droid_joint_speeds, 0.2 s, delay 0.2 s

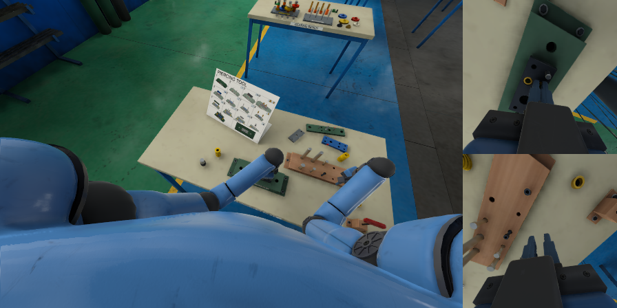R joints 40 10 102 0 -112 20, 391 -478 103, 0 -1 -100, -87 -49 0, 18. L joints -46 16 86 0 -102 -41, 396 -111 61, 1 0 -100, -100 -6 -1, 5. Torso joints 785. Base. Camera 90 12 832, 47 8 -88, 16 -99 0

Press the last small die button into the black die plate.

[0.00, 0.01, -0.02, 0.00, 0.00, 0.00, 0.80, -0.01, 0.00, -0.04, 0.00, 0.03, 0.01, 0.92, -0.001, 0.000, 0.000, 0.00]
